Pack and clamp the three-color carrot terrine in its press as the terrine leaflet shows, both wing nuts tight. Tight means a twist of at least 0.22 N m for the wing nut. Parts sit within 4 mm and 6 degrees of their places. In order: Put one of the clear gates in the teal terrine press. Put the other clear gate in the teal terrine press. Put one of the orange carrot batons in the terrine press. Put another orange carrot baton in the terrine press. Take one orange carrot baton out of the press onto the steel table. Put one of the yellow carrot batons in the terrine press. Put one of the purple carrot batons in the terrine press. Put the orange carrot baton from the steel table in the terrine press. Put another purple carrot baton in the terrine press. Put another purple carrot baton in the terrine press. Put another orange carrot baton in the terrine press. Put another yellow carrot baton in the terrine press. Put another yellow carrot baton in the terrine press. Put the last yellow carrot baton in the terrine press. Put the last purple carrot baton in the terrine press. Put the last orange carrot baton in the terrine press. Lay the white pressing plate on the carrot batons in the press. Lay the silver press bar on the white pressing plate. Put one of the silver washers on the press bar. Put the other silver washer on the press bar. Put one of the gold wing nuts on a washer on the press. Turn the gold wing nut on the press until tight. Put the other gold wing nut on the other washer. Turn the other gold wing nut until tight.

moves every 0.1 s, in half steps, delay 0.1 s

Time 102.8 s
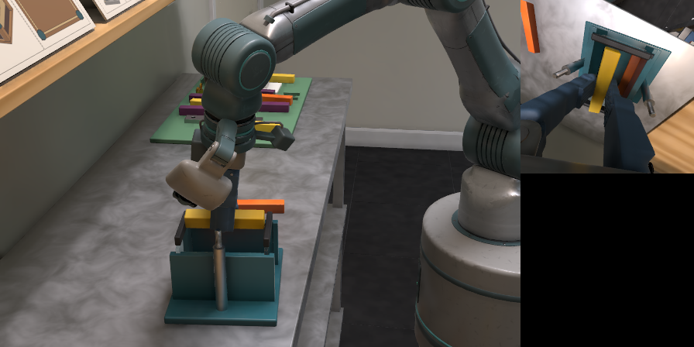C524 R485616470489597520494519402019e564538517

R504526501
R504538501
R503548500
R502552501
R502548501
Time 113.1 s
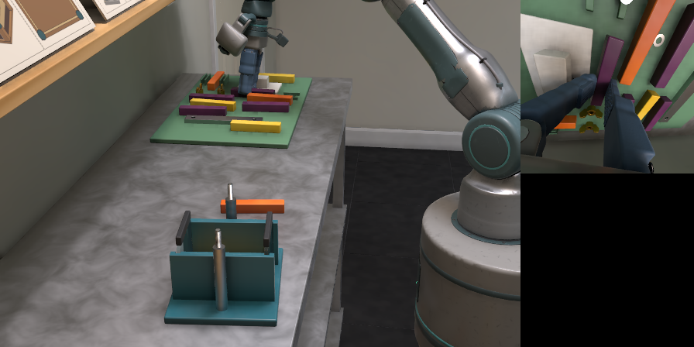C524 R487634677483598487473483405019e560553615

R501498496500502500492
hold
hold
hold
R501480498
R502464497
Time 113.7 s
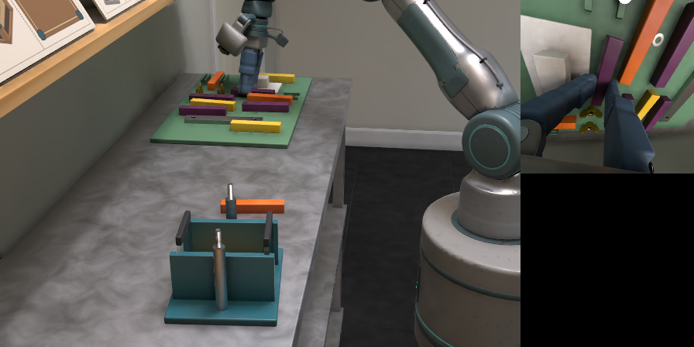C524 R487634676483598487472483405018e560553615

R504452488502498501500
R506450474502496501500
R508444448503494500500
R510442423503492500500
R512442402503492500500
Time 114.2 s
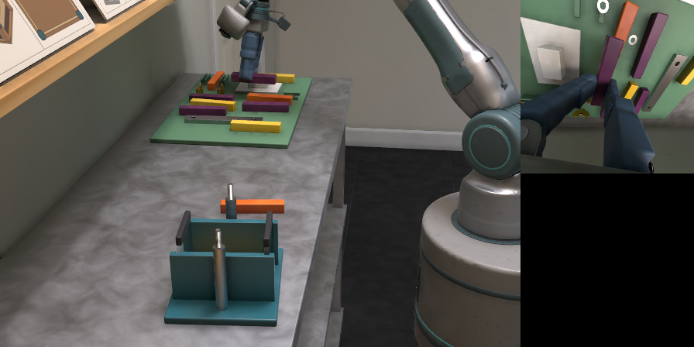C524 R488621669483598488476484404018e563546609

R511446391503492500500
R510452382501492498500
R506458380501492498500
R503464377498494499500
R500466375498494499500
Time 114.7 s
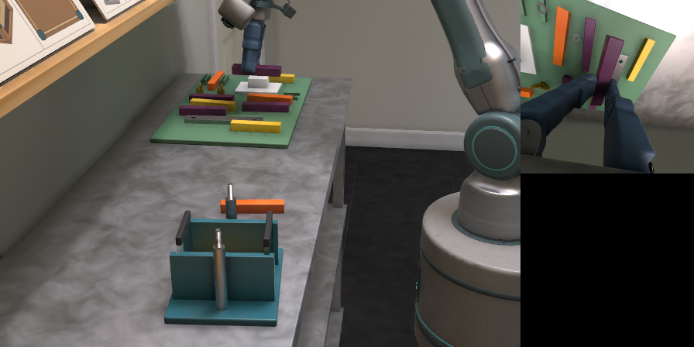C524 R490609639484598490483487402018e573530588

R497470375
R497472375498496499500
R497476375497496498500
R495478375
R493480374497498498500
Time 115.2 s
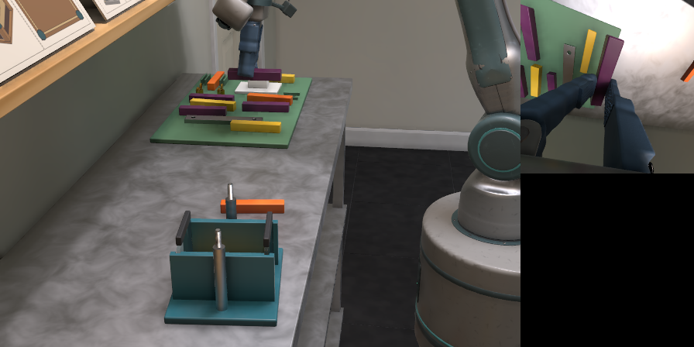C524 R490602605485598489486487402018e582523572

R493478374
R493480374497498498500
R493482374497498498500
R493484374497498498500
R493484374497498498500
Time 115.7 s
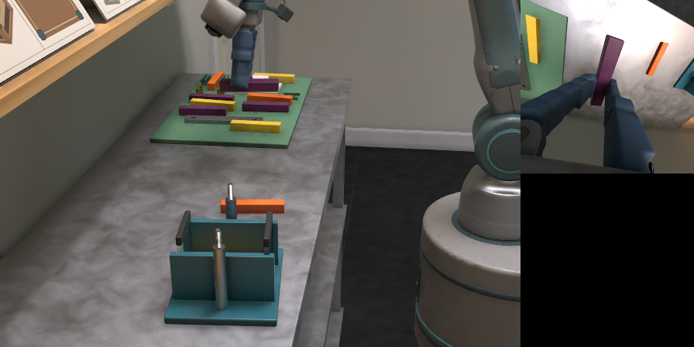C524 R488598571488599488487487402018e588520562

R492484376
R490486374496498499500
R491488373496498499500
R491490373497498498500
R493494374497498498500
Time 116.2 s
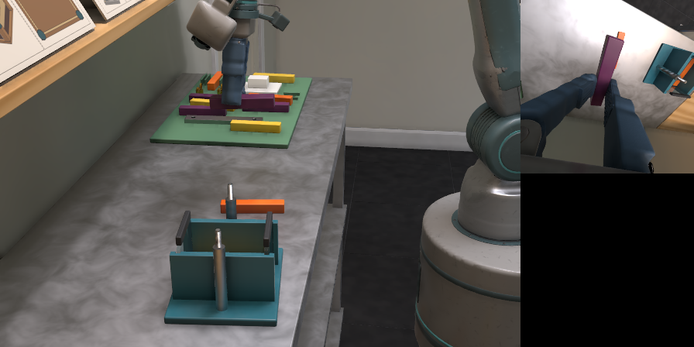C524 R486594537490599487488486402018e587521555

R491496373
R491498373496498499500
R493502374495498496500
R493510374
R493518374496498499500
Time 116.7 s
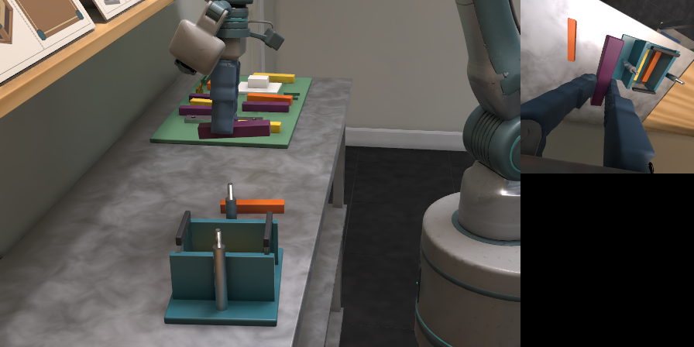C524 R484595502493599486489485402018e578524546

R495528378496498499500
R497538382496498499500
R497546395496498499500
R499546412
R500538439497498500500
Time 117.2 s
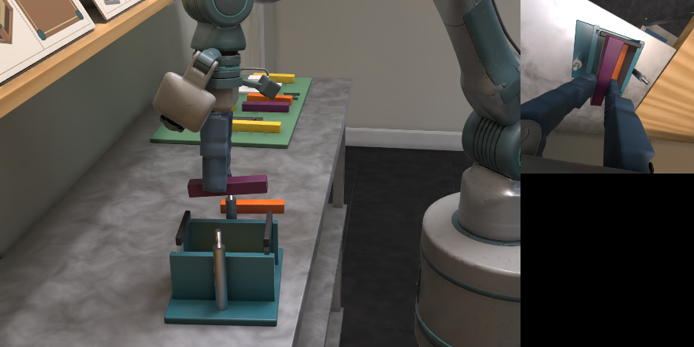C524 R482605471495599484491483402018e568531532

R501524460
R501510483
R502502494498500499500
hold
hold
